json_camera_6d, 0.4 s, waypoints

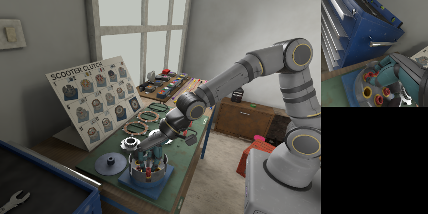R -36 176 510, -7 96 27, -99 -5 -10, 4, tips 13 27 105, 13 50 106, 6 36 55. Base. Camera 1279, 7 -89 -45
{"arm": {"position": [-0.036, 0.176, 0.510], "rotation": [0.087, 0.277, -0.957, -0.994, -0.046, -0.104], "gripper": 0.004, "thumb": [0.013, 0.027, 0.105], "index": [0.013, 0.050, 0.106], "middle": [0.006, 0.036, 0.055]}, "base": [0.000, 0.000, 0.000]}

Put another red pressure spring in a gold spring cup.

{"arm": {"position": [-0.037, 0.181, 0.513], "rotation": [0.086, 0.278, -0.957, -0.994, -0.046, -0.103], "gripper": 0.003, "thumb": [0.013, 0.026, 0.105], "index": [0.013, 0.051, 0.106], "middle": [0.006, 0.036, 0.055]}, "base": [0.000, 0.000, 0.000]}
